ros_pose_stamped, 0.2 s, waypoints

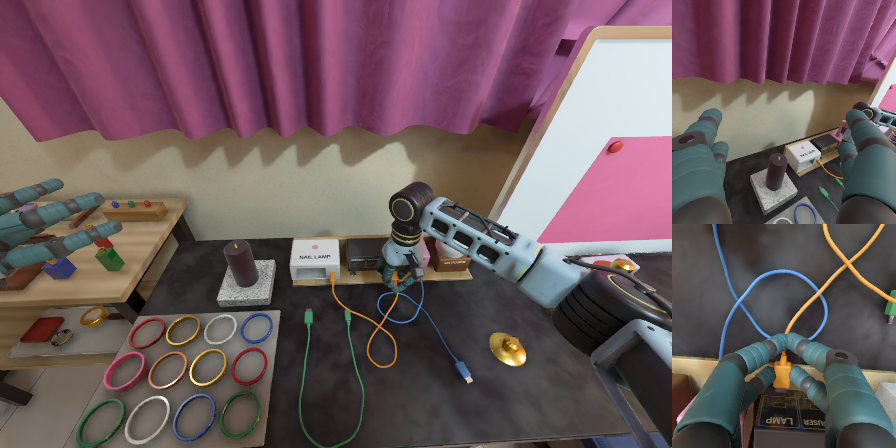R 520 -127 45, -9 -1 -100, -18 98 1, 0, tips 19 -1 130, 19 7 132, -19 12 130, -19 -15 129. L 385 340 359, 88 -48 -7, -46 -87 16, 112, tips 19 66 131, 19 -66 131, -19 -66 131, -19 66 131. Base. Camera 137 4 557, 75 3 -66, 4 -100 0
right_pose: {position: {x: 0.5196, y: -0.1272, z: 0.0448}, orientation: {x: 0.091, y: -0.995, z: 0.000, w: 0.044}}
right_gripper: {position: 0.0000}
right_thumb: {thumb_x: 0.0186, thumb_y: -0.0014, thumb_z: 0.1302}
right_index: {index_x: 0.0186, index_y: 0.0071, index_z: 0.1319}
right_middle: {middle_x: -0.0186, middle_y: 0.0118, middle_z: 0.1297}
right_ring: {ring_x: -0.0186, ring_y: -0.0153, ring_z: 0.1294}
left_pose: {position: {x: 0.3846, y: 0.3403, z: 0.3594}, orientation: {x: 0.722, y: -0.121, z: 0.644, w: 0.222}}
left_gripper: {position: 0.1117}
left_thumb: {thumb_x: 0.0186, thumb_y: 0.0661, thumb_z: 0.1310}
left_index: {index_x: 0.0186, index_y: -0.0662, index_z: 0.1310}
left_middle: {middle_x: -0.0186, middle_y: -0.0662, middle_z: 0.1310}
left_ring: {ring_x: -0.0186, ring_y: 0.0662, ring_z: 0.1310}
base: {forward: 0.0000, left: 0.0000, turn_left: 0.000}

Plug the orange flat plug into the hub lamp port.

right_pose: {position: {x: 0.5355, y: -0.1246, z: 0.0448}, orientation: {x: 0.090, y: -0.995, z: 0.000, w: 0.043}}
right_thumb: {thumb_x: 0.0186, thumb_y: 0.0305, thumb_z: 0.1043}
right_index: {index_x: 0.0186, index_y: -0.0405, index_z: 0.0851}
right_middle: {middle_x: -0.0186, middle_y: -0.0311, middle_z: 0.0927}
right_ring: {ring_x: -0.0186, ring_y: 0.0281, ring_z: 0.0955}
left_pose: {position: {x: 0.3852, y: 0.3400, z: 0.3589}, orientation: {x: 0.721, y: -0.122, z: 0.645, w: 0.222}}
base: {forward: 0.0005, left: 0.0002, turn_left: 0.000}
